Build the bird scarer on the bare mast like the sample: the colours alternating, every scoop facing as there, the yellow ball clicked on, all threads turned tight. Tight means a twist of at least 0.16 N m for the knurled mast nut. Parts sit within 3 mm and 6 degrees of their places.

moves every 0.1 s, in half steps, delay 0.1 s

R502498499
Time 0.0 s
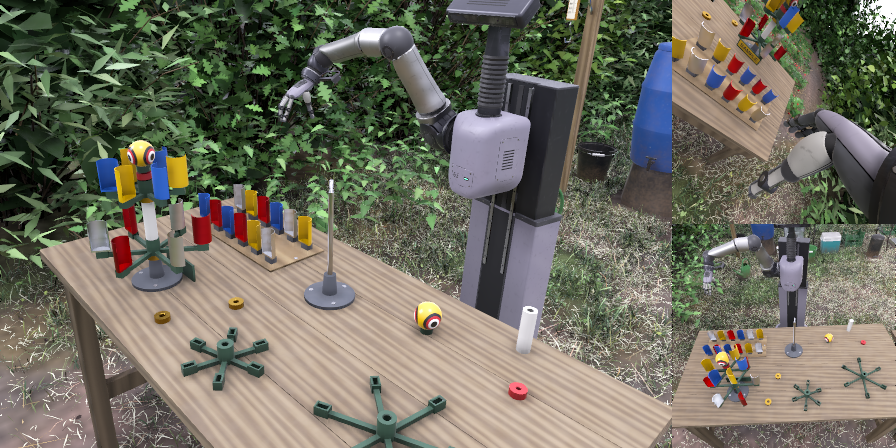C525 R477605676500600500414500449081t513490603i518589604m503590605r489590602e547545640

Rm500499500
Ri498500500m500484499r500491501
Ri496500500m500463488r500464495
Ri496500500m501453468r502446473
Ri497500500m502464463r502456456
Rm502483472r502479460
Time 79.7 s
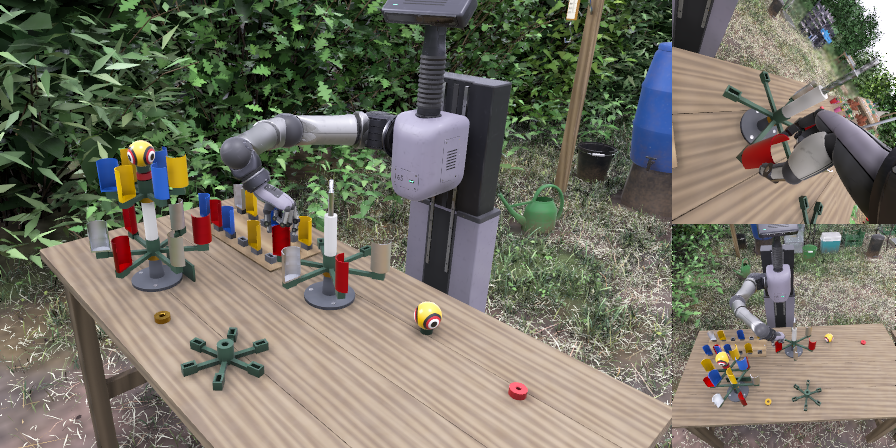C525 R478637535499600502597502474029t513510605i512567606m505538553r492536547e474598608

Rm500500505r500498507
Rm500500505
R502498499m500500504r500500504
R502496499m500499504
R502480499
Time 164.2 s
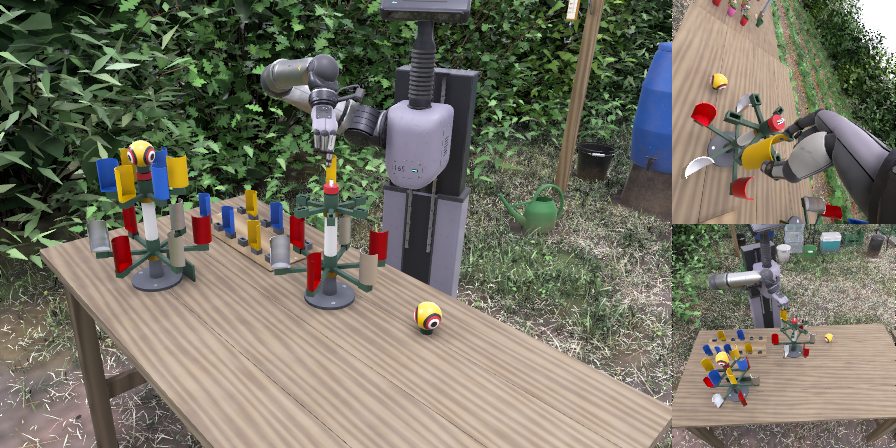C525 R504598545501600502502501400024t513514605i512564605m506537553r492535547e467570632

R511510499500514500500e502500495
R520504499500528500500e510488489
R530500499501546502500e522472481
R540498496499558503500
R545500492498568501500
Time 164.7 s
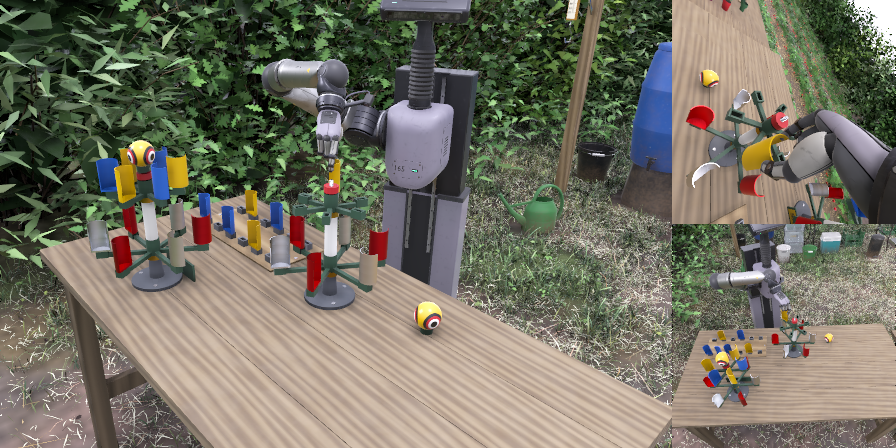C525 R507600545501600502484502401024t513514605i512564605m506537553r492535547e468569631

R547500486498572501500
R542500482500572500500
R539498479500570500500t500511498i502489498r500501500e570456442
R532498480500560500500t500504500i501496500r500501500e563470447
R526500481498548501500t500499500i500501500r500499500
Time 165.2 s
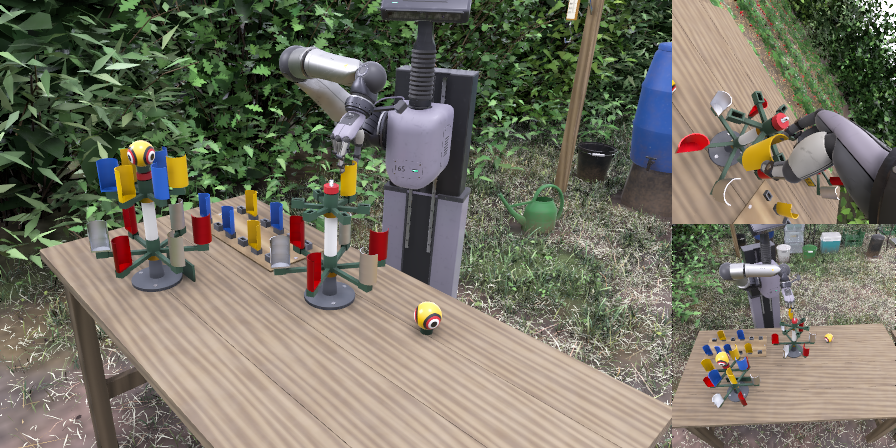C525 R516600542502600501437502422024t512514604i513564605m506537553r492536547e480557621

R516500488498530501500t500498500i499502500r500499500
Rt500497500i499503500
Rt501496500i500504500
Rt500494500i500506500m500499504r500499504
Rm500500505
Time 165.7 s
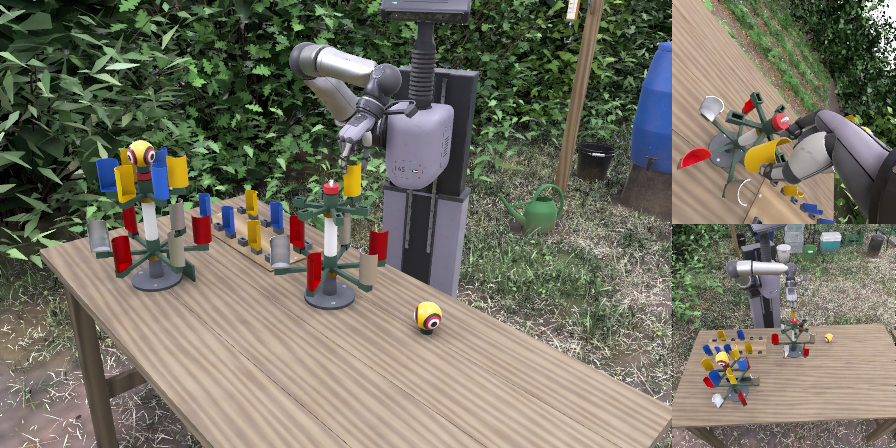C525 R518600540501600500424501435030t513510605i512568605m506537553r492535547e488554615

Rt500497500m500500505r500500506
Rt500499500m500500505r500500505
Rm500500505
R503490501
R503476501
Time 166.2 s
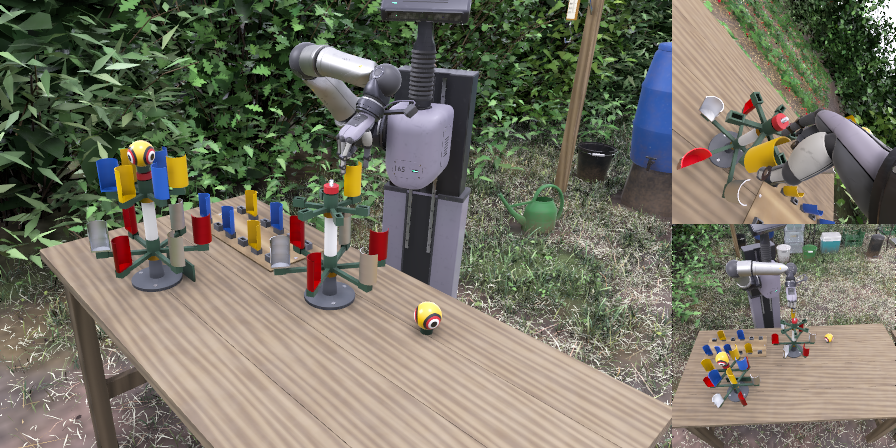C525 R518600540501600500424501434036t512506605i512572605m506537561r492534555e488554615

R499462503500498500500
R493458508500494500500
R473464522500484500500r500500501
R446478544500470500500e435524563
R418492564500456500500e406548590
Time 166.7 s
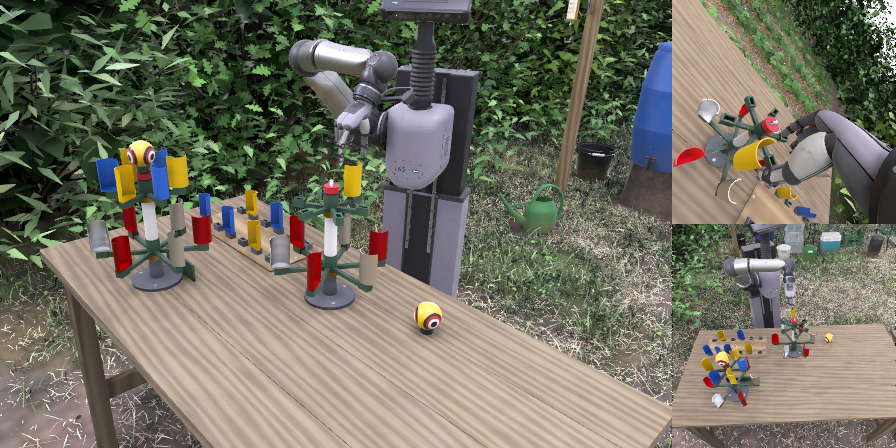C525 R515593542501600500428501430036t512506605i512572605m506537562r492534555e487553618

R399504580500446500500e394572611
R393516587500442500500e400590624
R399530593501440502500e411608629
R407544598501438502500
R417556600501438502500
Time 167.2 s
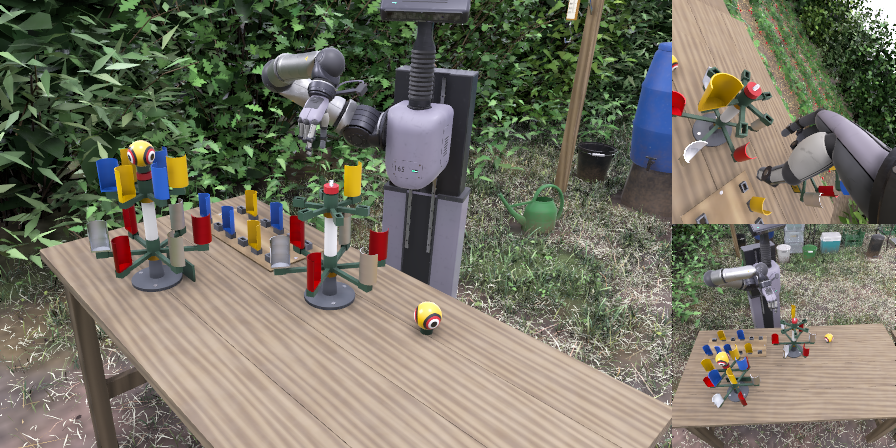C525 R494596560501600500462501408036t512506605i512572605m506537562r492534556e466568642

R427566602501438502500
R434574603501440502500
R443582603503440501500
R448586603503438501500
R453590600500438500500
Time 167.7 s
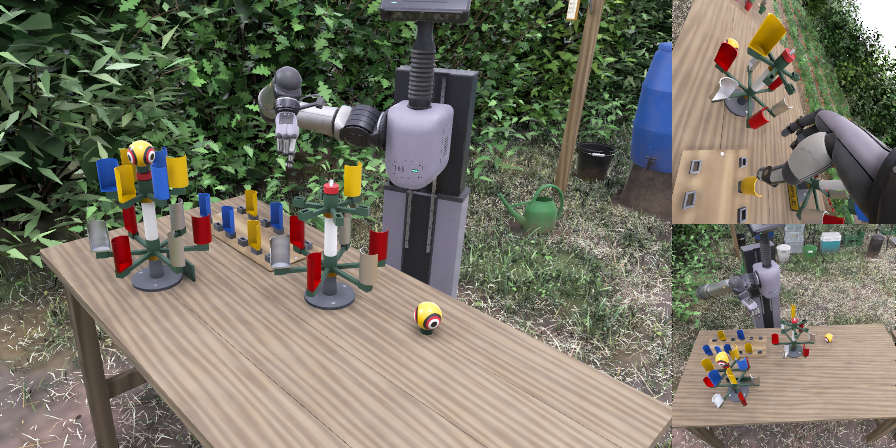C525 R478611582500600501506501400036t512506605i512572605m506537562r492534556e460598667

R457594599500438500500
R459598595500438500500
R461602590501438502500
R468598576501444502500
R474590557501452502500
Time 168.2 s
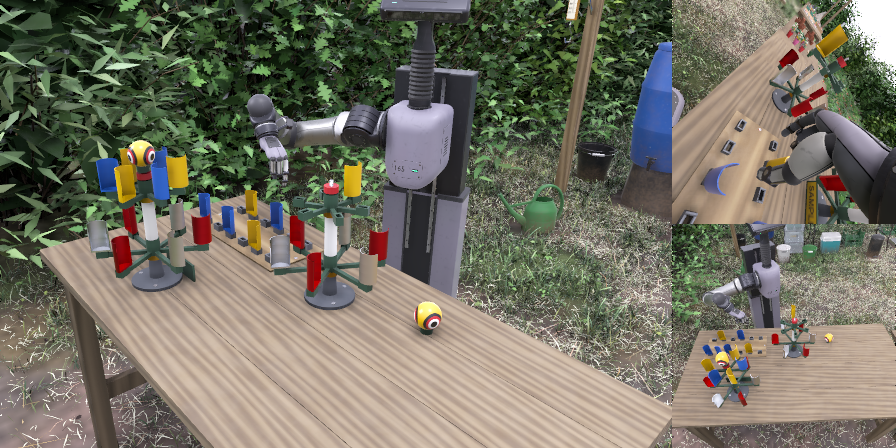C525 R469632603500600500550500413036t512506605i512572605m506537562r492534556e470622683

R484572536501464502500
R492552520501476502500
R497530508
R501514502500494500500
R502504499
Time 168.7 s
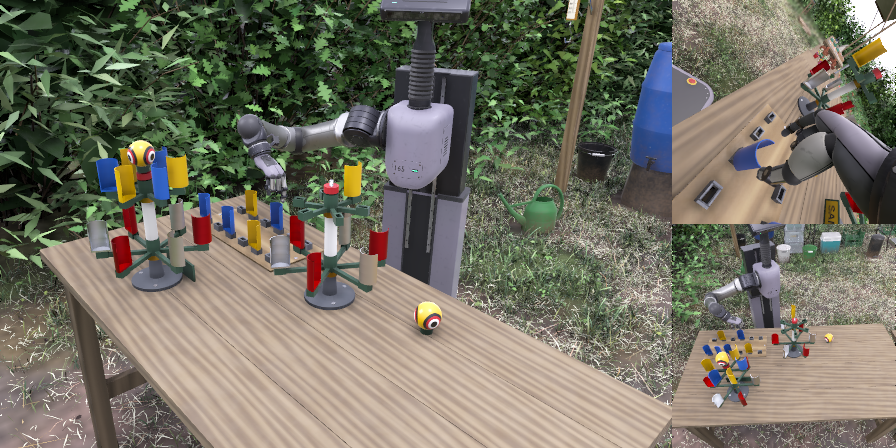C525 R466645610500600500567500426036t512506605i512572605m506537562r492534556e475627688

hold
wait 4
R501496497
hold
hold
hold
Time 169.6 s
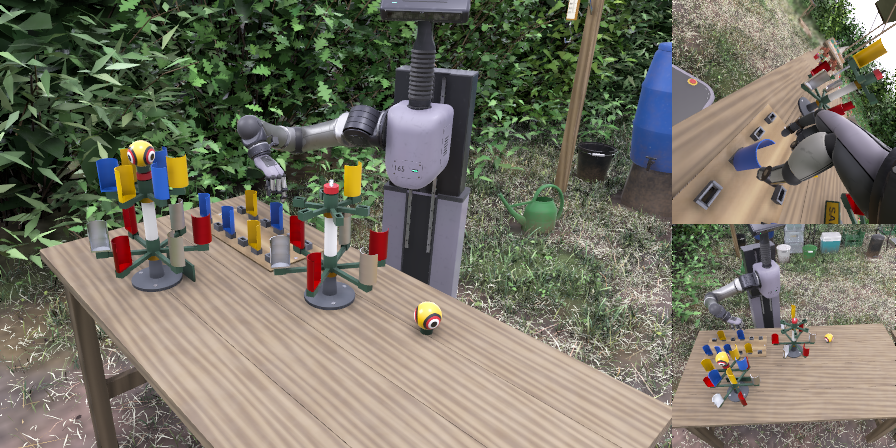C525 R466645610500600500568500427036t512506605i512572605m506537562r492534556e475627688

R502510499
R501522497t500503500i500496500
R501534497t500504500
R501538497t500504500i500495500
R502532499t500504500i500495500
R502522499t500504500i500495500
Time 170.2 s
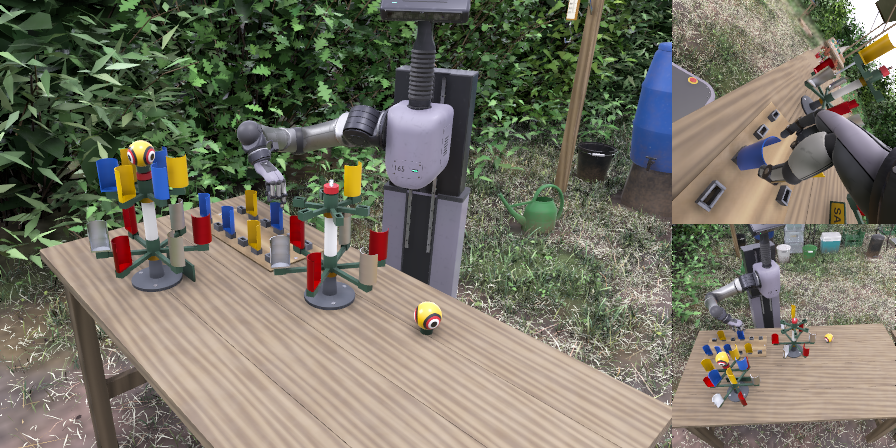C525 R466650609500600500568500427031t512509605i512568605m506537562r492534556e476628689

R502512499t500504500i500495500
Rt500504500i500494500
Rt500502500i501496500
Rt500507499i501492499m500500498r500500498
Rt501512498i502488497m500500497
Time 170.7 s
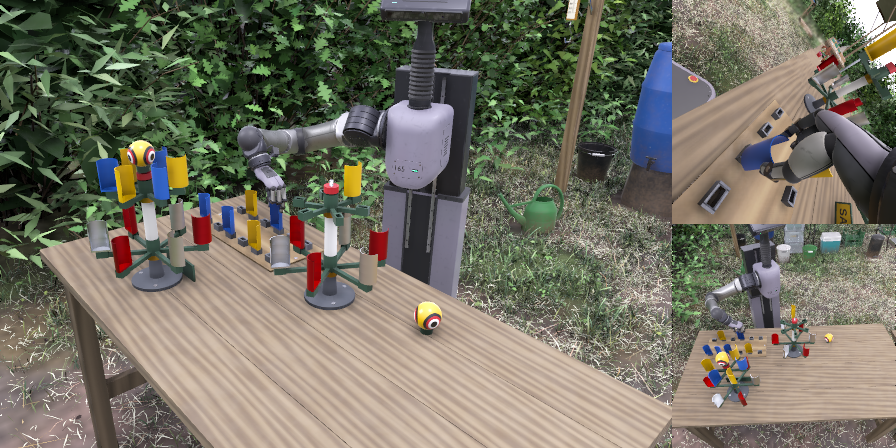C525 R466653609500600500568500427026t513512605i512564606m506537562r492534556e477628689

R499498498t501513498i502488497r500500497
R499484498t501515498i502486497m500500497
R501464497r500500498
R507442488i501486497m500500497r500500498
R516424474i501485497r500500498
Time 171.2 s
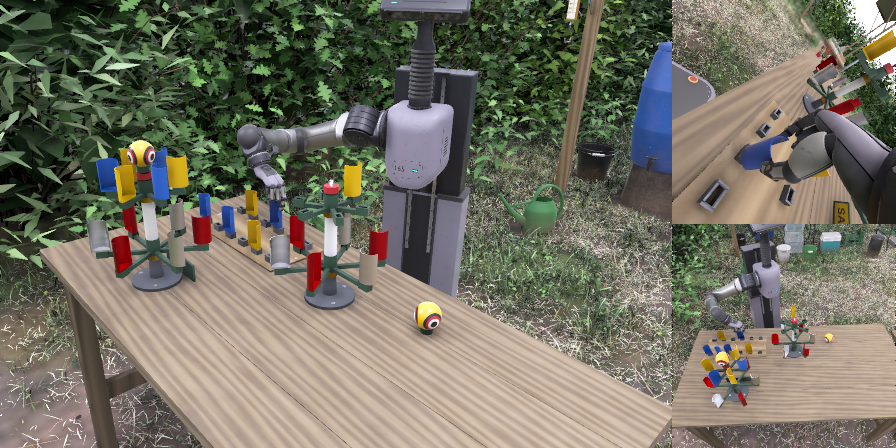C525 R466651609500600500568500427024t513513605i513562605m506537558r492534552e476628689

R528406453500504500500t501515497m500500497r500500498
R540394432500510500500r500500498
R549388417500518500500
R553390408500524500500m500500498r500501498
R555394402500526500500
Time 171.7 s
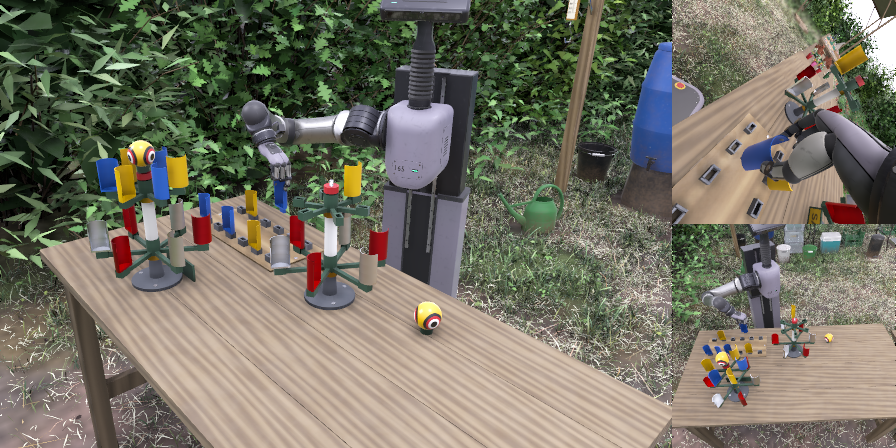C525 R471631599500600500564500423024t513513604i512562605m506537555r492534549e467617681

R557398397500526500500
R558404394500526500500m500501499r500501499
R559410392499528498500
R560414389497528499500
R561418386497528499500
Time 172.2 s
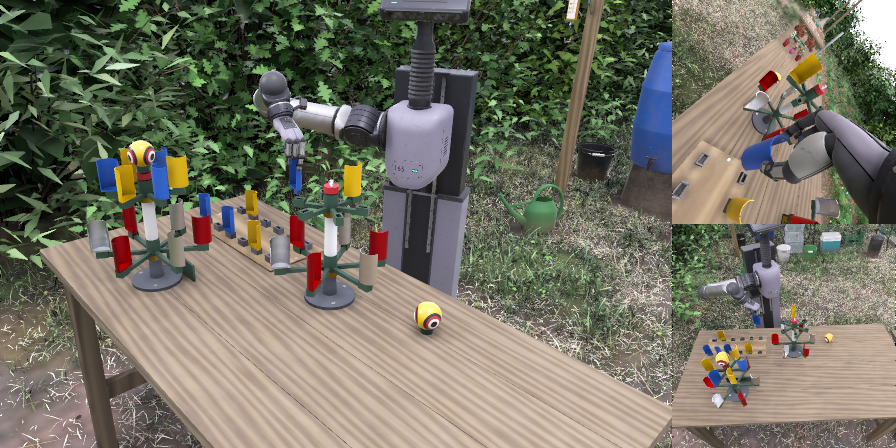C525 R483610577500600501548501412024t513513604i512562605m506538553r492536548e459593663

R562422384498526501500
R560428385498526501500
R554446396498522501500
R545466414498520501500
R532490442
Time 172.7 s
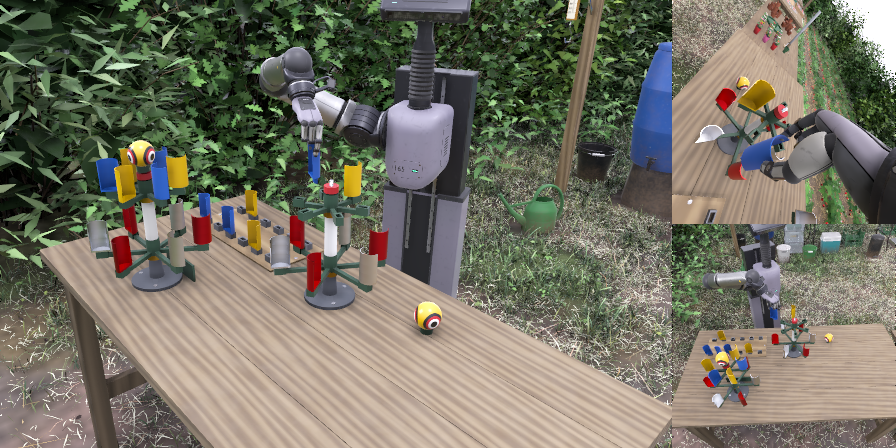C525 R496594553500600501530501405024t513513604i512563605m506538553r492536547e465570642

R517504467500508500500
R508508485499504498500
hold
hold
R503500501
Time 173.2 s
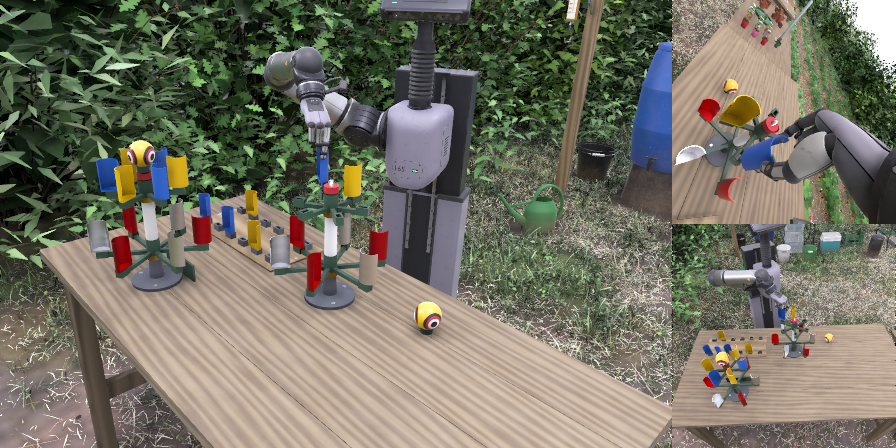C525 R499593544500600501524501403024t513513604i512562605m506538553r492536547e469566635

hold
R503500501
R505506502499498503500
R507514501499496503500
R507524501499496503500
R504530500
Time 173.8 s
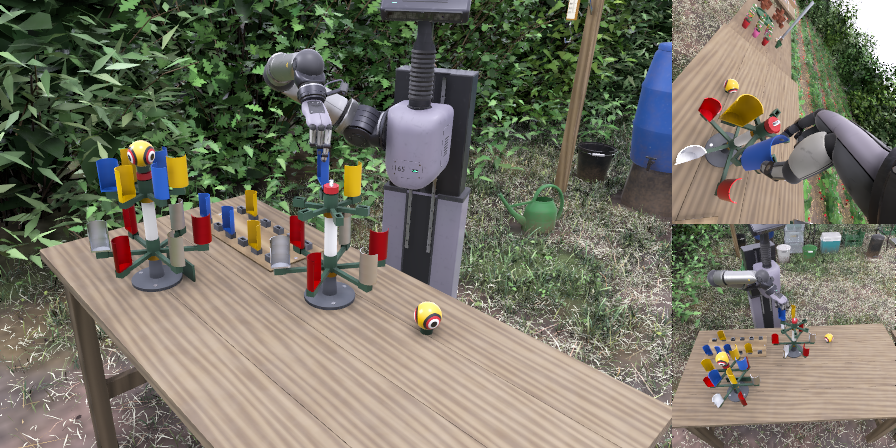C525 R500595545500600500525500403024t513513604i512562605m506538553r492536547e468566635

R503530501
R504524500500502500500
R510512502500512500500
R520504504500526500500
R531500505500544500500
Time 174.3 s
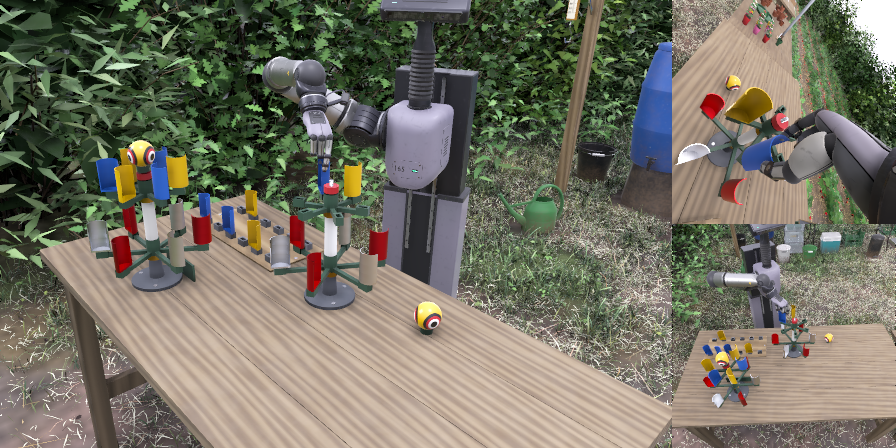C525 R501600545499600500522500402024t513513604i512562605m506538553r492536547e468567636

R538498504500556500500e531458496
R544498499500566500500e544446485
R547498495500572500500e557440475
R548498490500578500500e572434465
R547498486498578501500e584438457
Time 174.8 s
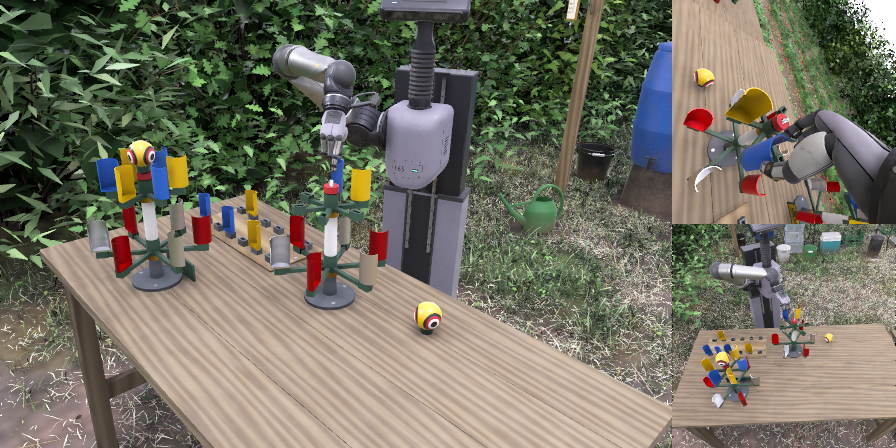C525 R509600545500600501477501403024t513513604i512562605m506538553r492536547e475558634

R544500481498576501500e587446451
R539500479498568501500t501511498i502489498e584458448
R532500480500558500500t500504500i500496500
R523498484500546500500t500499500i500501500
R515498490500530500500t500498500i499502500
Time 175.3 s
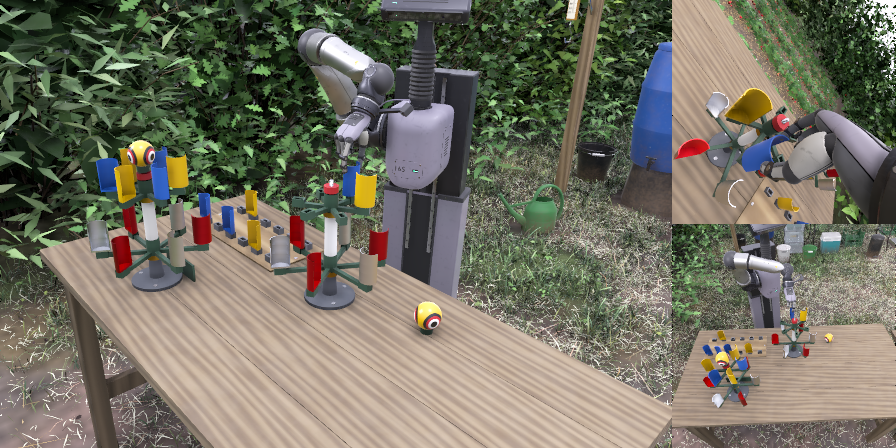C525 R517600541500600501432500426025t513513604i513563605m506538553r492536547e492547624

Rt500497500i500503500
Rt500496500i500504500
Rt500495500i500507500m500499504r500499503
Rm500498506r500499504
R502500499t500498500m500499507r500499504
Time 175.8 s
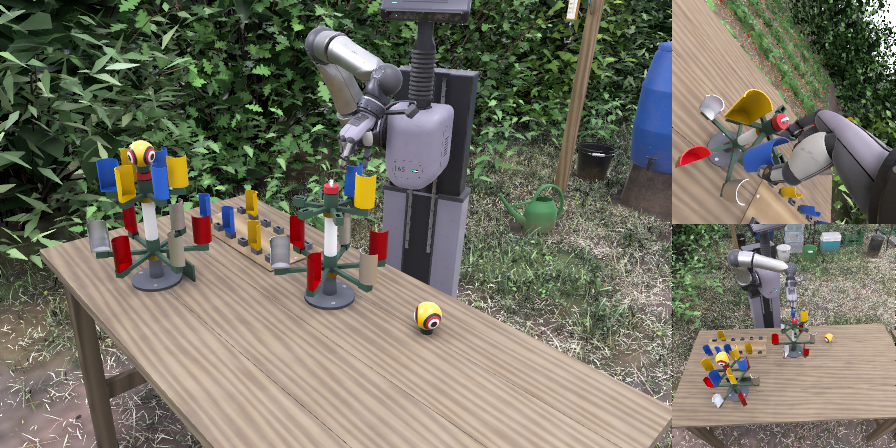C525 R518600540500600501426500433033t513507604i512570605m506537554r492535549e498545621

Rm500500505r500499505
Rm500500504
Rr500499503
hold
R503500501
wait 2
R500482500
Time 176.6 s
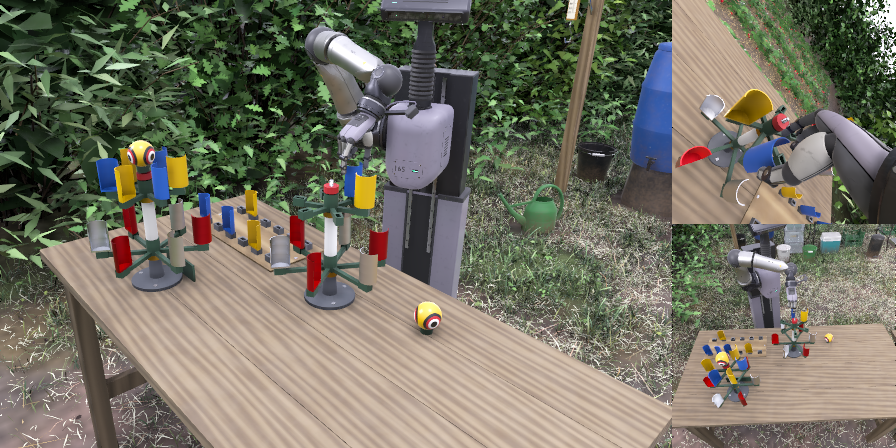C525 R518600540500600501426500433035t512506604i512572605m506536562r492534555e497545621

R501464502500498500500
R494452510500492500500
R484452523500482500500
R459464549500468500500e433516568
R435480573500452500500e390546589
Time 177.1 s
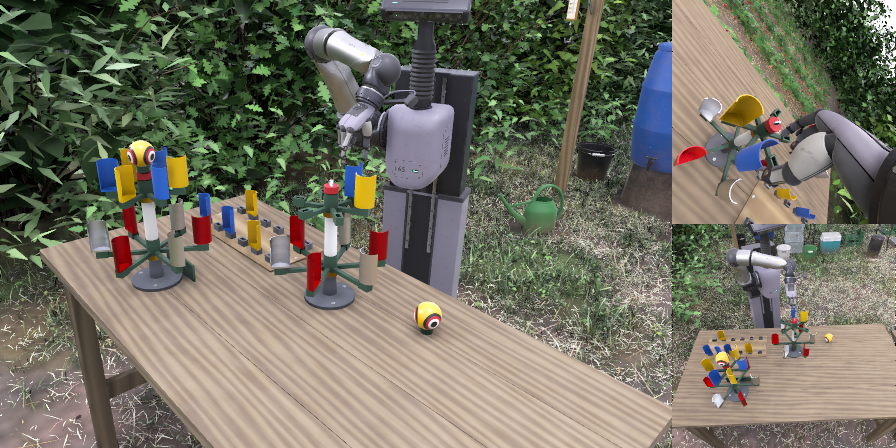C525 R517594542500600501429500430035t512506604i512572605m506536562r492534555e496545624

R414508584499442498500e364580599
R405536579500438500500e367606602
R404562568500436500500
R405576557500436500500
R406584550500436500500
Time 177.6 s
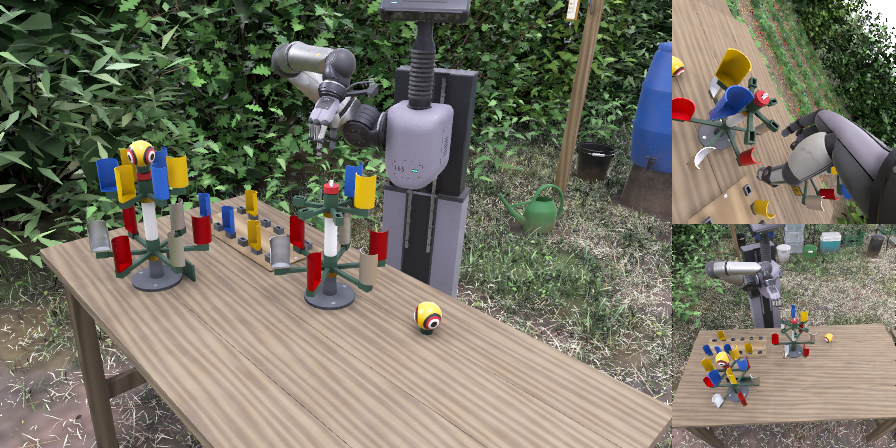C525 R500597557500600500462500407035t512506604i512572605m506536562r492534555e471561644

R405588546500436500500
R405590543500436500500
R408594540501436502500
R410594539501436502500
R409596537501434502500
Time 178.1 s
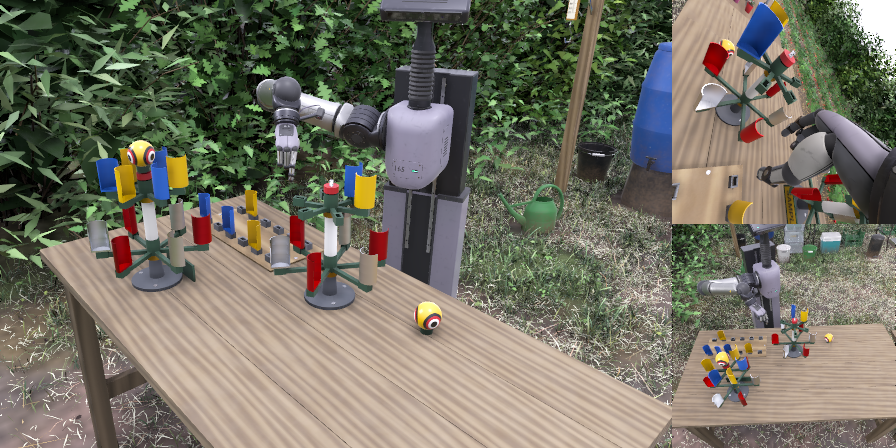C525 R479615567501600500509500400035t512506604i512572605m506536562r492534555e460589661

R411598536500434500500
R415598535500436500500
R426592531501442502500
R441582524499450503500
R461560516499462503500
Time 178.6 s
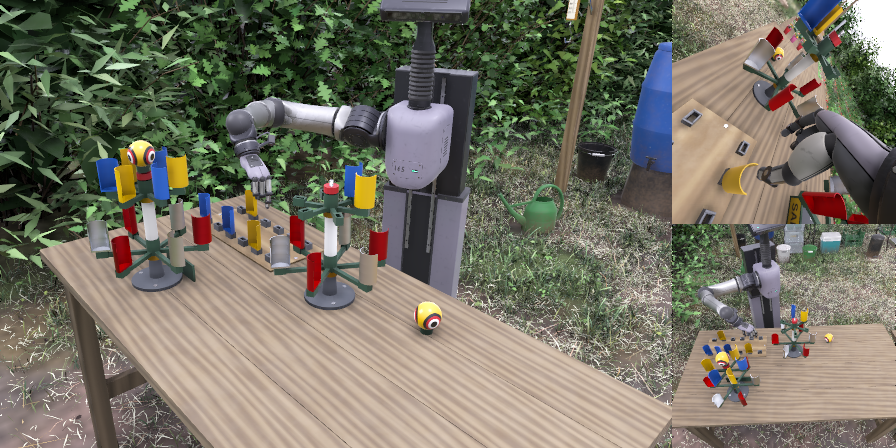C525 R460637575501600500554500416035t512506604i512572605m506536562r492534555e459600665

R479542508499476503500
R493522503501488502500
hold
R500500500500498500500
hold
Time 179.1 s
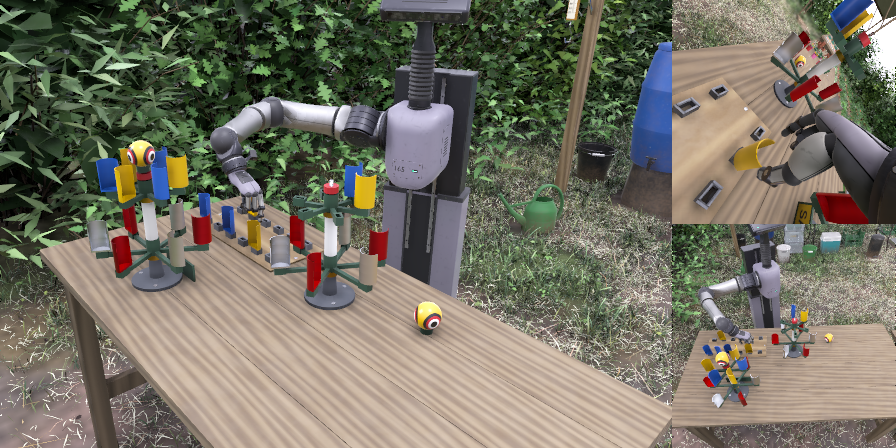C525 R454646577500600500568500427035t512506604i512572605m506536562r492534555e458599663

hold
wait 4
R504498500
hold
hold
hold
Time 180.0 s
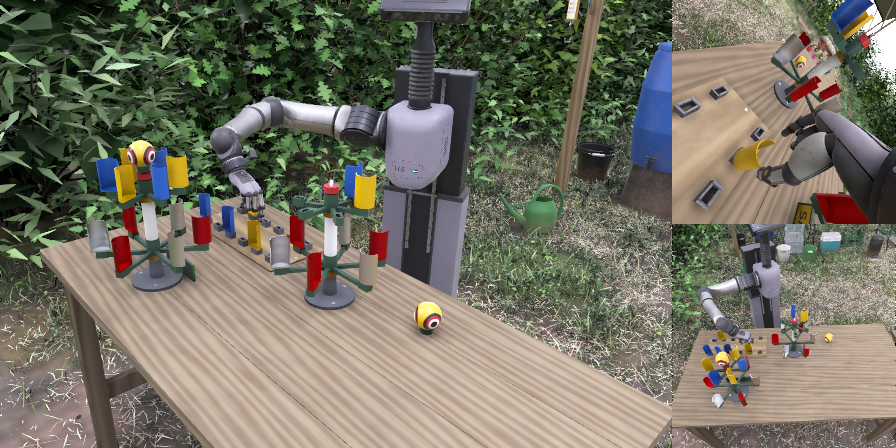C525 R455646577500600500568500427035t512506604i512572605m506536562r492534555e458599663

R502508499
R502518499
R502532499
R502536499500502500500t500504500i500496500
R503532501t500505500i500495500
R503522501t500505500
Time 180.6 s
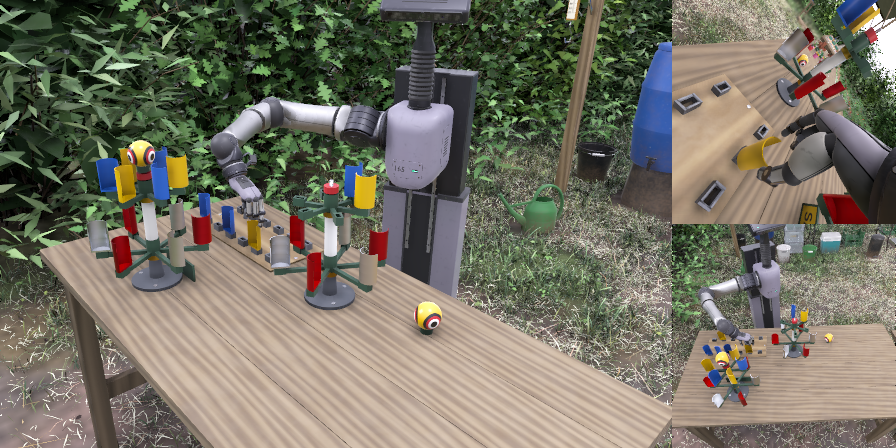C525 R455650577500600500568500427034t513507604i512571605m506536562r492534555e458599662

Rt500504500i500495500
Rt500504500i501495500
R502500499t500504500i501495500
Rt500499500i500499500
Rt500505499i500494499
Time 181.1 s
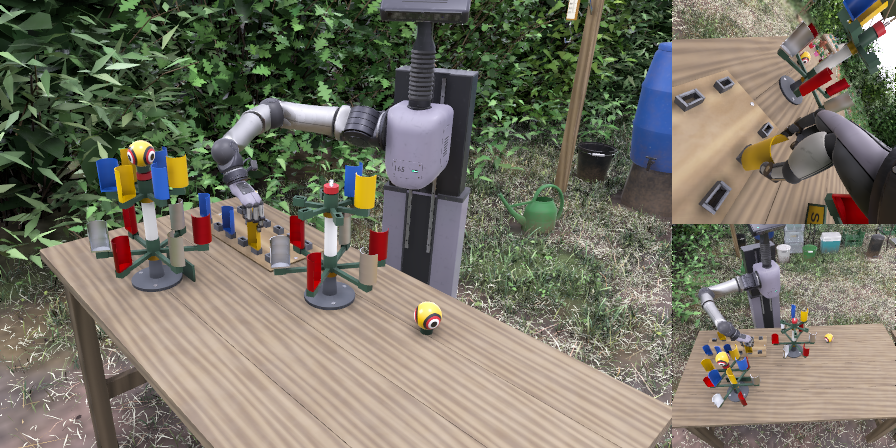C525 R455653577500600500568500426026t513512605i513565605m506536562r492534555e458600662

R502496499t501511498i501489498m500500498r500500498
R502482499t501515498i502486497m500500497
R502462499r500500497
R511432495501506502500t501515498i502485497m500500497
R521408488501512502500m500500497r500500498
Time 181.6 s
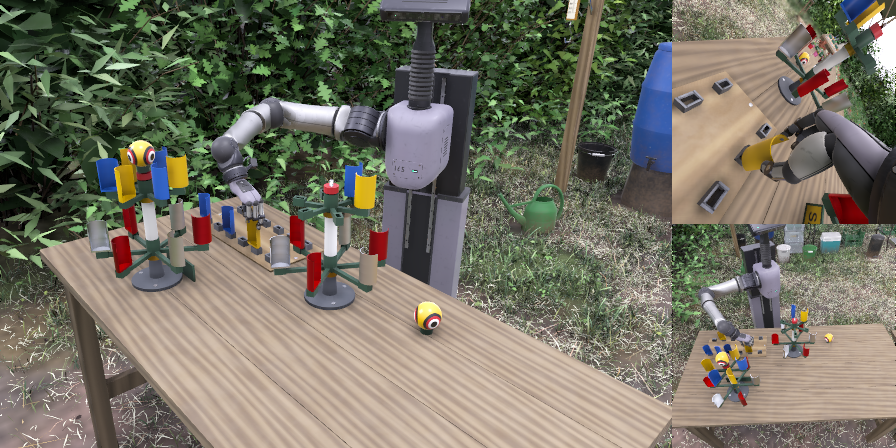C525 R455651577500600500568500426023t513514604i513563605m506536559r492534553e458599663

R541386476500520500500r500500498
R560376464500526500500m500500497r500500498
R577374456500528500500
R585376450500530500500i501486497m500500498r500500498
R588380447500530500500
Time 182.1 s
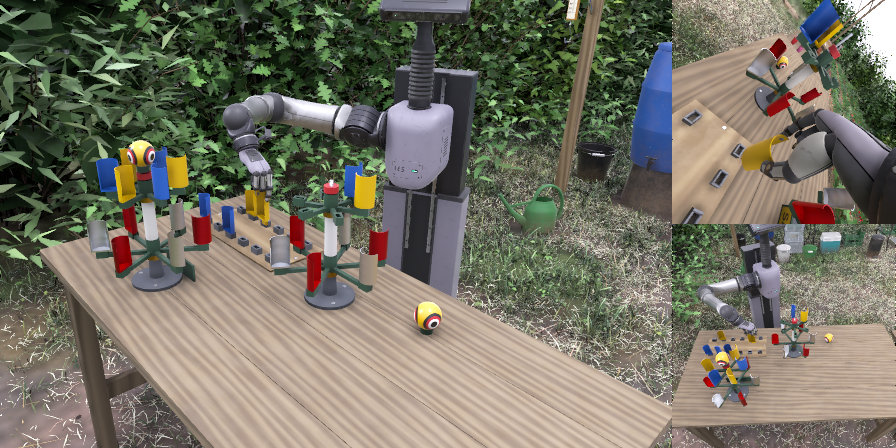C525 R463628572500600500556500417023t513514604i513563605m506536555r492534550e459594662

R591382445499532498500m500501498r500501498
R592386442499532498500
R595390439499532498500
R596396432500530500500e542404435
R595410425500528500500r500501499
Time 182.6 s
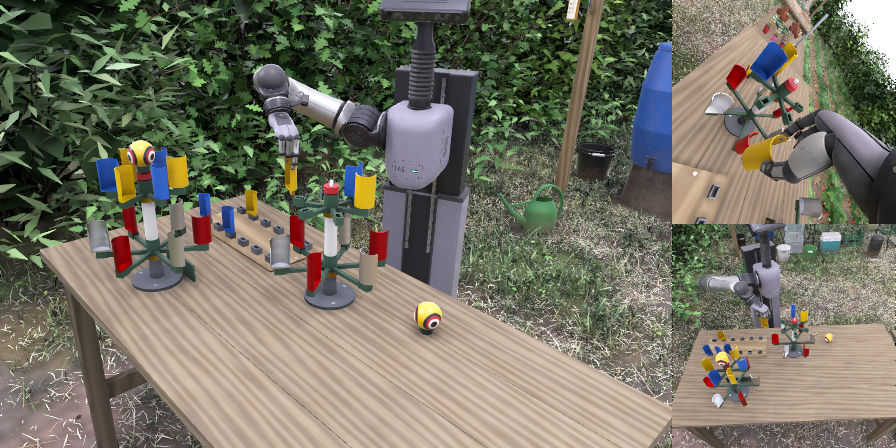C525 R482603560500600500536500407024t513514604i513563605m506537553r492535548e463575652

R583440429500520500500
R567472437
R542500458497504499500
R523514478
R510514493
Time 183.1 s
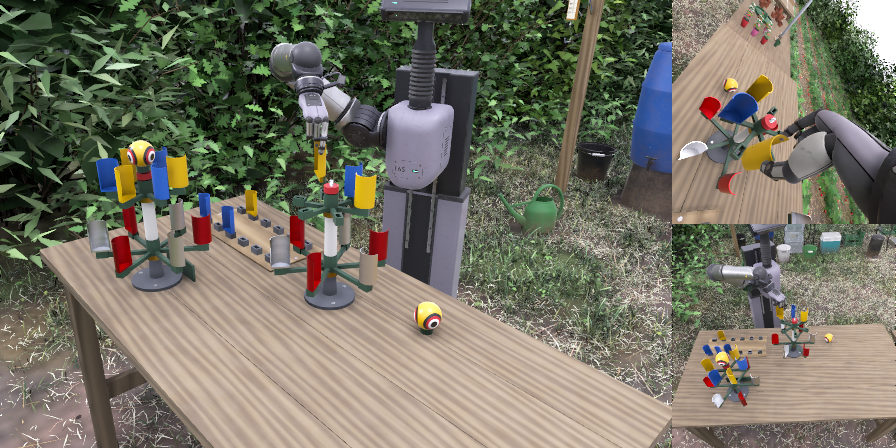C525 R499591546500600501523501403024t513514604i513563605m506537553r492536547e472560638

hold
hold
R502500499
R502500499
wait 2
R504506500502500499500
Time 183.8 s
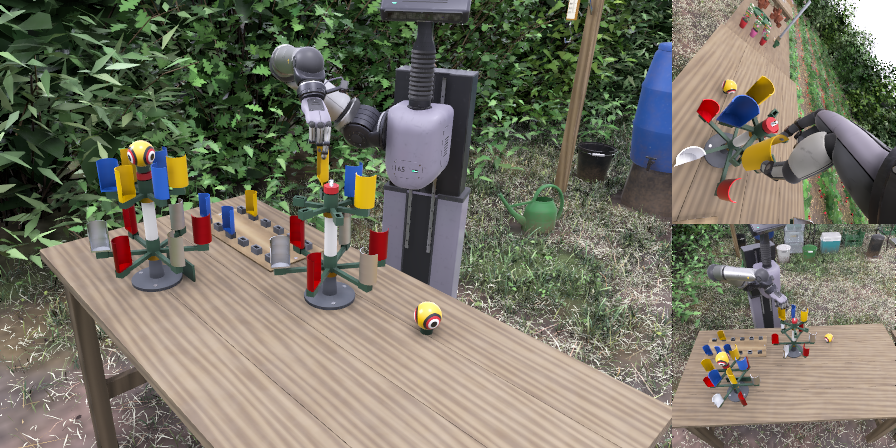C525 R500593545500600500523500403024t513514604i513563605m506537553r492536547e472560638

R504516500
R504526500
R504532498503500501500
R502530499
R504524500500502500500
